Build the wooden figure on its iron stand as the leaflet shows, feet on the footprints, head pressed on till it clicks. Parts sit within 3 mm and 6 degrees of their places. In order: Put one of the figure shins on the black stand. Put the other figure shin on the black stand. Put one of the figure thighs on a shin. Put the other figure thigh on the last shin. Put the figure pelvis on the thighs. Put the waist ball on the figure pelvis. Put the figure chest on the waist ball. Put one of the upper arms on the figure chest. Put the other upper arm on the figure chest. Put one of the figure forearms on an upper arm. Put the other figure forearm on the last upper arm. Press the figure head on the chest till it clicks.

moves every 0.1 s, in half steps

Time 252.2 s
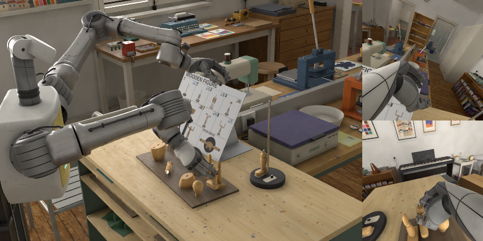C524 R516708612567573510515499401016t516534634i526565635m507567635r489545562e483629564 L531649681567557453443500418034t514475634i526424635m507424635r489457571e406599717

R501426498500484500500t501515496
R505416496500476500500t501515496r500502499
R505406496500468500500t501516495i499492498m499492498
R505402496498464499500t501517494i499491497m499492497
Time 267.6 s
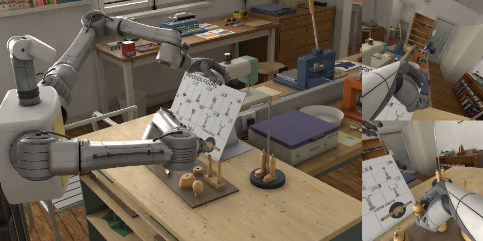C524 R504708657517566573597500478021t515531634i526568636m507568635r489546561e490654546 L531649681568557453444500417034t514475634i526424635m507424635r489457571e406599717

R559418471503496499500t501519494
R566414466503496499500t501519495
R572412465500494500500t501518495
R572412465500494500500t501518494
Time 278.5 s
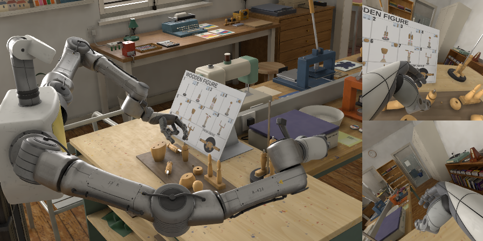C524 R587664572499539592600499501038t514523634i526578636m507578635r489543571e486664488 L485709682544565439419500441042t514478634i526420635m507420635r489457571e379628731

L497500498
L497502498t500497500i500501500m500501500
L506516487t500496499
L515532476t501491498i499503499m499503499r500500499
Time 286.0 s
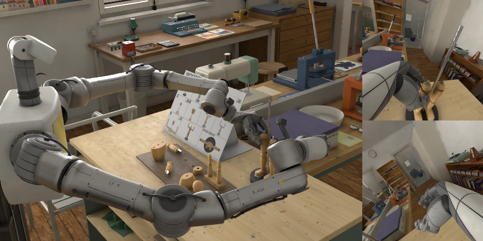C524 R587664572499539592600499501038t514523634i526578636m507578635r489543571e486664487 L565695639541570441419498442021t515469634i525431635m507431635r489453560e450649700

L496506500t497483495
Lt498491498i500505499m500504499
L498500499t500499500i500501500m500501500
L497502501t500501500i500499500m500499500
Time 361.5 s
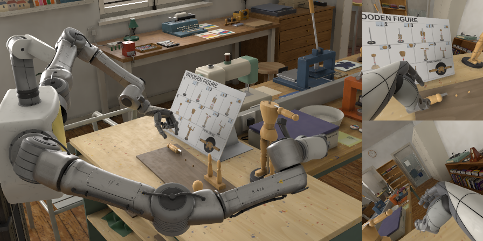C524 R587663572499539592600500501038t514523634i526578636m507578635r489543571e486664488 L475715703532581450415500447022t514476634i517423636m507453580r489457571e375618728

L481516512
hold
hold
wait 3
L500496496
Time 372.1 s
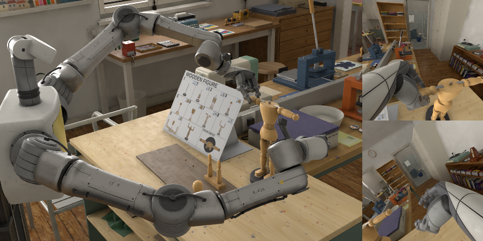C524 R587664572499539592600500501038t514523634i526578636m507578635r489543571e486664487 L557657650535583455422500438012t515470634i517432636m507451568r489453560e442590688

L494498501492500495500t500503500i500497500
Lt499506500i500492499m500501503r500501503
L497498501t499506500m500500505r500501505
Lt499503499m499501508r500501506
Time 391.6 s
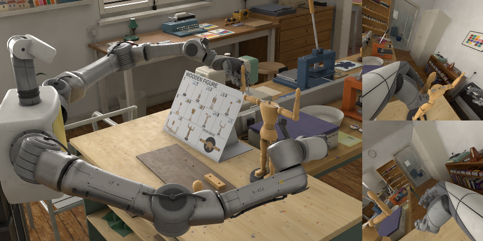C524 R587664572499539592600500501038t514523634i526578636m507578635r489543571e486663488 L549643656533556424409498459005t516465634i517436635m507451568r489454560e429631717

L519508529
L508512514
L501504503
hold
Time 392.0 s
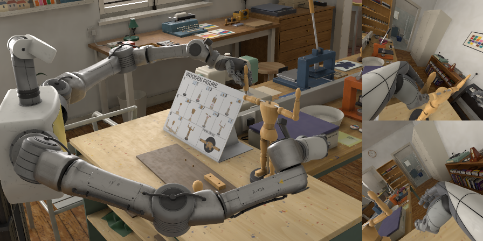C524 R587664572499539592600500501038t514523634i526578636m507578635r489543571e486663487 L551645659534556424409498458005t516465634i517436635m507451568r489454560e430634717

hold
hold
hold
L497498498501496498500
L498498496501494498500
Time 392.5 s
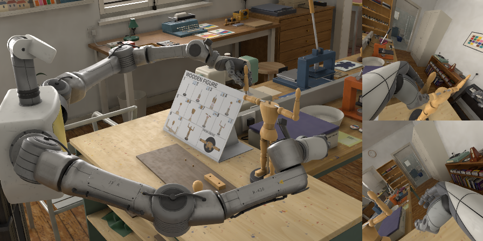C524 R587664572499539592600500501038t514523634i526578636m507578635r489543571e486663487 L551645659535556425410499457005t516465634i517436635m507451568r489454560e430633717

L498500496501496498500
L498504496e505496496
L497506498e508500495
L497504498
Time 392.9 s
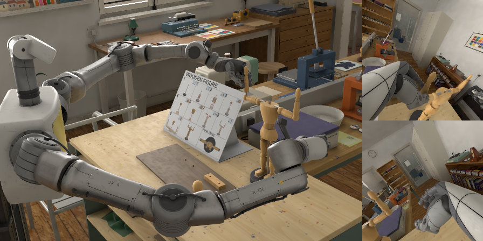C524 R587664572499539592600500501038t514523634i526578636m507578635r489543571e486664487 L551646659537556426410499456005t516465634i517436635m507451568r489454560e429632717

L497504498
L498504499
L498504499
L497504498
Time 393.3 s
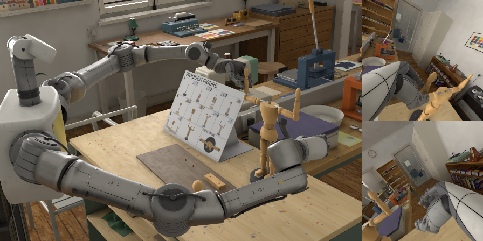C524 R587664572499539592600500501038t514523634i526578636m507578635r489543571e486663487 L551647659537556425410499456005t516465634i517436635m507451568r489454560e429632717

L497502498
hold
hold
L498504499
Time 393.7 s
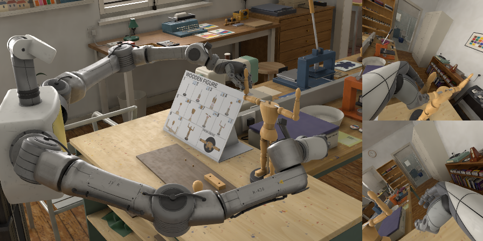C524 R587664572499539592600500501038t514523634i526578636m507578635r489543571e486663487 L551648659537556425410499456005t516465634i517436635m507451568r489454560e429632717

L498508499
L497508498
L497506498t502491497i501509497
Lt500497499i500503499
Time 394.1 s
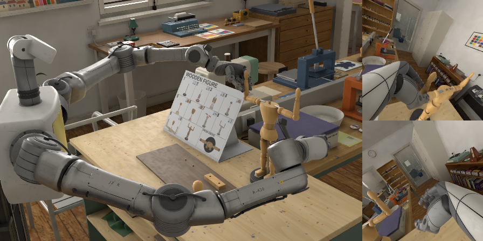C524 R587664572499539592600500501038t514523634i526578636m507578635r489543571e486663487 L551650659536556426410499456005t516465634i517436635m507451568r489454560e429633717

L498500499t500501500i500499500
hold
Lt500501500i500499500
L497498498i500499500
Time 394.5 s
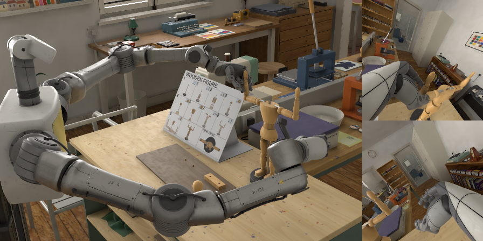C524 R587664572499539592600500501038t514523634i526578636m507578635r489543571e486663487 L551650659536556425410499456008t516467634i517434636m507451568r489454560e429634717

Lt500503500i500497500
L497498498t499505500i499493500m500501503r500501503
Li499494500m500502505r500501506
Lm500501508r500501506
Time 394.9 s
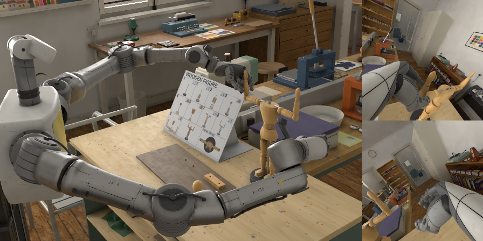C524 R587664572499539592600500501038t514523634i526578636m507578635r489543571e486663487 L551650659537556426410499456015t515471634i517428636m507453571r489455563e429634717

Lm500500505r500501506
L497494501m500499504r500501505
L491478514m500500502r500501504
L483460527m500500502r500501502
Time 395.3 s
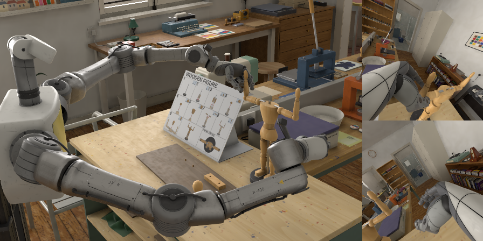C524 R587664572499539592600500501038t514523634i526578636m507578635r489543571e486663487 L551649660536556426410499456016t515472634i516427636m507453577r489456570e428633717

L479448537m500500502
L479450534m500500502
L486466522m500500502
hold
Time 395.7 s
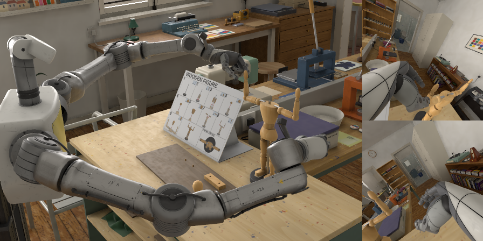C524 R587663572499539592600500501038t514523634i526578636m507578635r489543571e486663487 L547640667537556426410500455016t515472634i516427636m507453579r489457571e424631719

L498498499
hold
Lt500500501
Lt499504501i500494501m499500505
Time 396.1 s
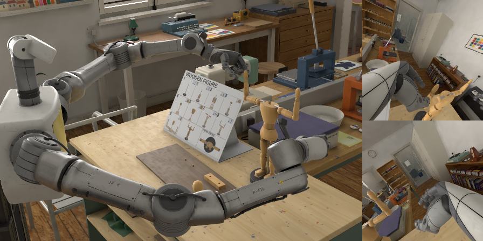C524 R587664572499539592600500501038t514523634i526578636m507578635r489543571e486663487 L547640667537556425410499456016t515472634i516426636m507453580r489457571e424631719

Lt497515502i501484502m498495524
Lt495528501i504471501m498471547
Lt495531499i508469499m500446547
Lt497523497m501446528
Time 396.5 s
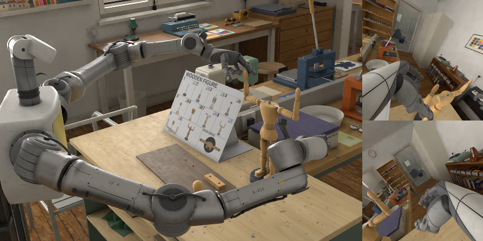C524 R587664572499539592600500501038t514523634i526578636m507578635r489543571e486663487 L547640667537556425410499456083t510503635i522393636m506414633r489457571e424631719

Li505491498m501463508
Li502497499m501482500
hold
L497494498t500498501i501500500m500502500
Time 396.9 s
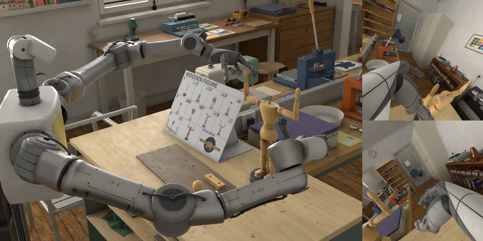C524 R587664572499539592600500501038t514523634i526578636m507578635r489543571e486663487 L547640667537556425410499456104t509510633i525390636m507388635r489457571e424631719

L497472498t501494501i500503500m500508500
L488452497t501491501i500506500m500511500
L455448493500494500500t501491500i500508499m500511500
L421460483502488501500m500511500
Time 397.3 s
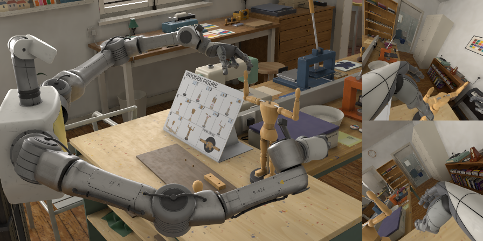C524 R587664572499539592600500501038t514523634i526578636m507578635r489543571e486663487 L542632666539556427412499453083t510499636i525399636m507401635r489457571e422626720

L404492468503484502500i500506499m500511500
L407524455502482504500t501498499i500507500m500511500
L421552445504480505500t501494500i500510500m500506500
L432566440504480505500t502491500i500510500m500505500
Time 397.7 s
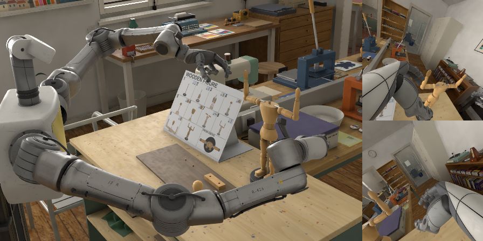C524 R587663572499539592600500501038t514523634i526578636m507578635r489543571e486664488 L524638657548558434419499441068t511494634i526408635m506412635r489457571e408617724

L440574438504480505500t502490500i500505500m500504500
L444576439504478505500t502490500i500505500e527498491
L447578438504478505500t500499500i500502500
L451580438504480505500t500496500i500506500m500504500r500500499
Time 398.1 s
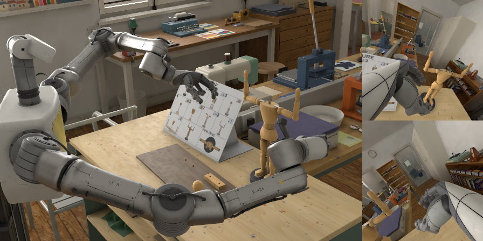C524 R587664572499539592600500501038t514523634i526578636m507578635r489543571e486663488 L514654645556560443429498429055t513486634i525414635m506416635r489457571e411617723

L455584441504480505500t500499500i500502500m501500500r500500501
L458586440502480504500m501500500r500500501
L462586440503480502500t500498500m500498500
L462588440503482502500
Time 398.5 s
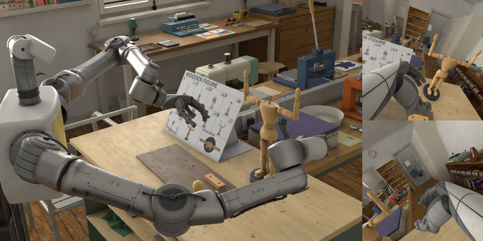C524 R587664572499539592600500501038t514523634i526578636m507578635r489543571e486663488 L506672634563562452440499420051t513483634i526416635m507416635r489457572e427625717

L464588441502482504500e601560438
L465590442504482505500
L467592441505480503500
L465592440503480502500e598560401
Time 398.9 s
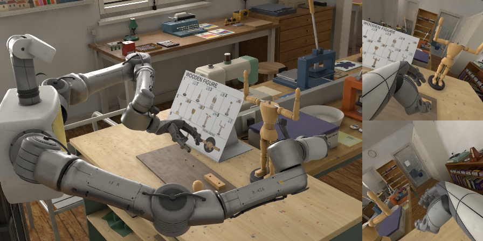C524 R587664572499539592600500501038t514523634i526578636m507578635r489543571e486663488 L499691622567564462451499413051t513483634i526416635m507416635r489457572e447638703

L464590441502482504500e592530388
L466582445502484504500e580516385
L473568457502486504500e558516397
L482546469503490502500e541508424
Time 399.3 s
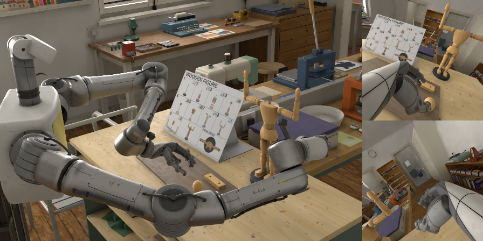C524 R587663571499539592600500501038t514523634i526578636m507578635r489543571e486663488 L494706612570565470461499408051t513483634i526416635m507416635r489457572e464643681

L486526484503494502500e522506457
hold
hold
hold
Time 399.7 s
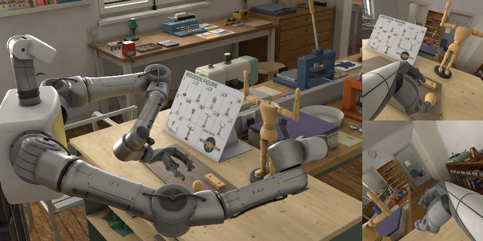C524 R587664571499539592600500501038t514523634i526578636m507578635r489543571e486663488 L493708611570566472462500407051t513483634i526416635m507416635r489457572e466644675

hold
hold
L499500502
L498500503
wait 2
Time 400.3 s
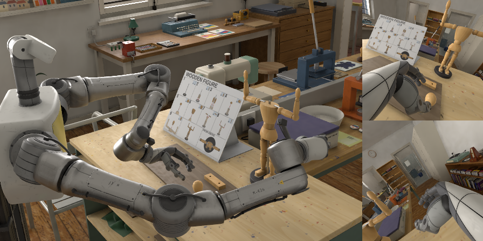C524 R587664571499539592600500501038t514523634i526578636m507578635r489543571e486663488 L493709611570566472462500407051t513483634i526416635m507416635r489457572e466644675

hold
L512518493t501497500i500503500m500503500e509492486
L526536488t500495500i500502500m500502500r500500499e517480466
L531540489t500499500i500501500m500501500e519478460
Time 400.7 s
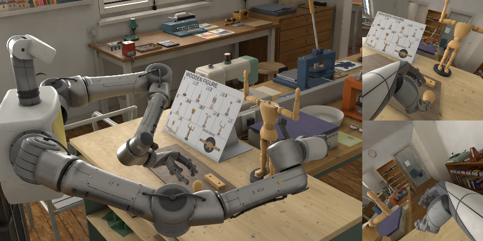C524 R587664572499539592600500501038t514523634i526578636m507578635r489543571e486663488 L497714610570565471462500407045t514479634i526418635m507418635r489457571e468643671

L525534490t500498500i500501500m500501500e515484465
L520530491t500501500e514486464
L517524492e511484464
L509514496e507492478
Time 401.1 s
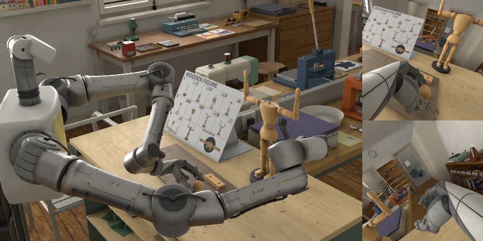C524 R587664571499539592600500501038t514523634i526578636m507578635r489543571e486663488 L502720608570565472462500407045t514480634i525419635m507419635r489457571e471639663

hold
Lt500499500
Lt500498500i500502500m500502500
Lt501495500i500505500m500505500
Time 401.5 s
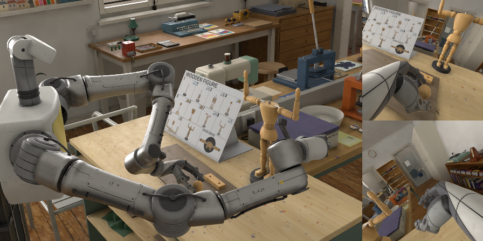C524 R587664571499539592600500501038t514523634i526578636m507578635r489543571e486663488 L502720608570566472462500407043t514479634i525420635m507420635r489457571e471639662

Lt501495500i500505500
Lt501495500i500505500m500505500
Lt501496500i500505500m500505500
Lt501496500i500505500m500502500
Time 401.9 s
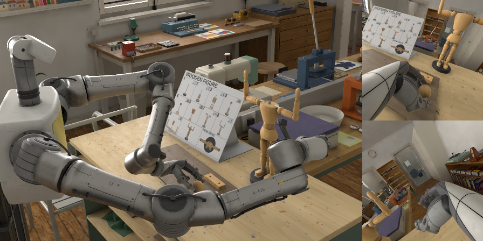C524 R587664571499539592600500501038t514523634i526578636m507578635r489543571e486664488 L502720608570566472462500407033t514475634i526426636m507425636r489457571e471639662

Lt500501500i500502500m500499500
Lt501492498i500502499m500503498
Lt501486496i499505498m500507497r500500497
Lt501488498i499504499m500506499
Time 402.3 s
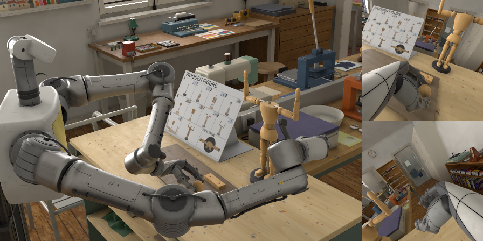C524 R587664571499539592600500501038t514523634i526578636m507578635r489543571e486664488 L502720608570566472462500407031t515473634i526426635m507425635r489456569e471639662

Lt501488498i499506499m500506499r500500497
Lt501488498r500500497
Lt501488497r500500497
Lt501488497m500507498r500500497
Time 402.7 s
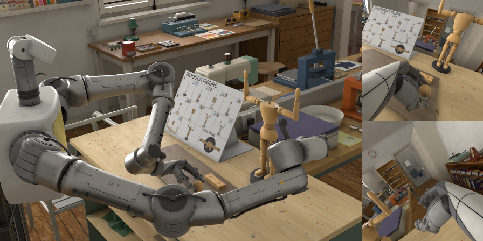C524 R587664571499539592600500501038t514523634i526578636m507578635r489543571e486664488 L502720608570566472462500407031t515473634i526426635m507425635r489456565e471639662

Lt501488497r500499497
L499494502t501488497r500499497
L499476502t501488497r500499497e500466496
L502454501t501488497r500499498e500438486
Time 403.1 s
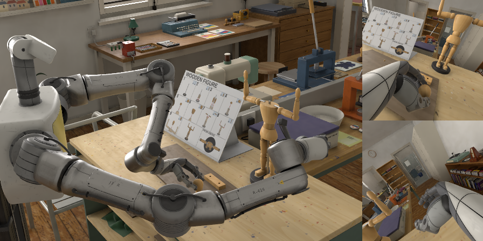C524 R587664572499539592600500501038t514523634i526578636m507578635r489543571e486663487 L502717608570566471462500407031t515473634i526426635m507426635r489455562e471636662

L508440503t501487497i499507498e495428497
L516434508t501486496r500498499e487438513
L529424514t501486496
L538416519t501486497
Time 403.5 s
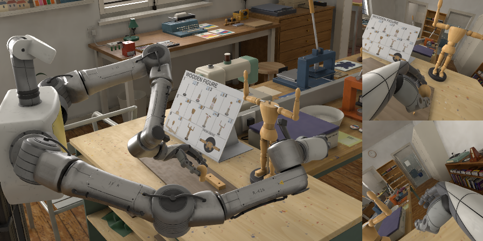C524 R587664571499539592600500501038t514523634i526578636m507578635r489543571e486664488 L507703609570566472462500407031t515473634i526427635m507426635r489453560e469622663

L544408521500502500500t500488498i499506499
L546404520t500488498
L548404518t501488497
L546404520t501487497
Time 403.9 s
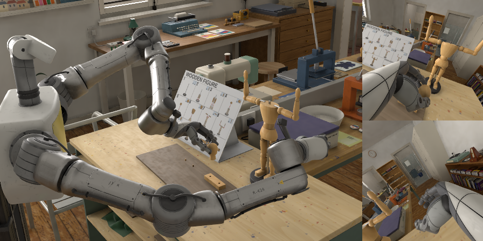C524 R587664571499539592600500501038t514523634i526578636m507578635r489543571e486664487 L517683613569566471462500408031t515473634i526427635m507426635r489453560e461607672

L550404522t501487497
L552406523501502498500t501487497
L553410524t501486496i499507498
L558412525t501485496m500507497
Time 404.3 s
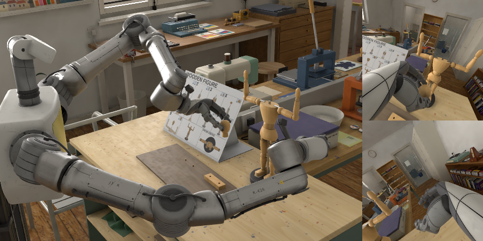C524 R587664571499539592600500501038t514523634i526578636m507578635r489543571e486664487 L529664618569566471461501408031t515473634i526427635m507426635r489453560e453597678

L562416525498502499500t501484496i499508498m500508497
L566418527t501482496m499509497
L568424531t501482495i499508498
L574432533t501482495
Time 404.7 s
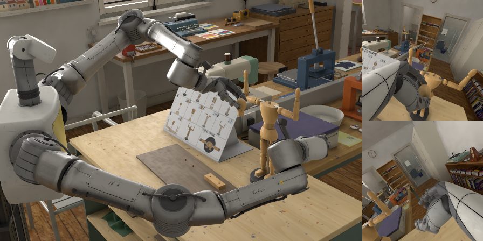C524 R587664572499539592600500501038t514523634i526578636m507578635r489543571e486664487 L543648624569566470460500408030t515473634i526427635m506426635r489453560e449593681

L581442533501502498500t501482495
L585450535t501482496
L583462534t501482496
L573472530498502499500t501482496
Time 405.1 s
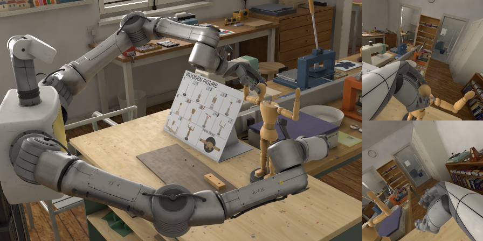C524 R587664572499539592600500501038t514523634i526578636m507578635r489543571e486663487 L561638631568567470459500409030t515473634i526427635m506426635r489453560e451595680

L552494523t501482495
L529514514t501482495
L512516508t500482495
Lt500488497i499506498m501506498
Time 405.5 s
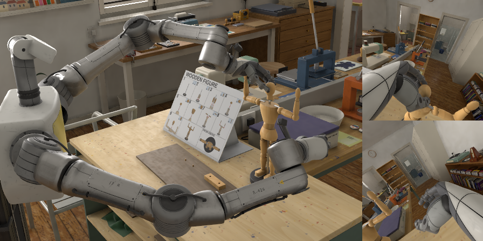C524 R587664572499539592600500501038t514523634i526578636m507578635r489543571e486663487 L568640633568566469458500409030t515473634i526427635m506426635r489453560e454598678

Lt500488497
Lt500488497
Lt500488497
Lt500487497i499505499
L497500501t500487497
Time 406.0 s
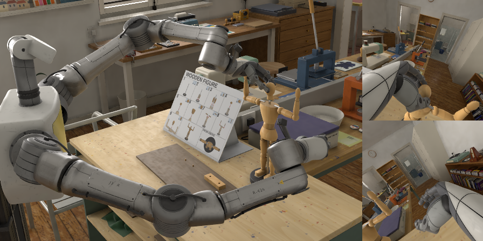C524 R587664571499539592600500501038t514523634i526578636m507578635r489543571e486663487 L567640633568566469458500409031t515473634i526427635m507426635r489453560e454598679

L497502501498500503500t500487497
L499504502497500505500t500487497
L499504502t500487497
L497504501499500502500t500487497
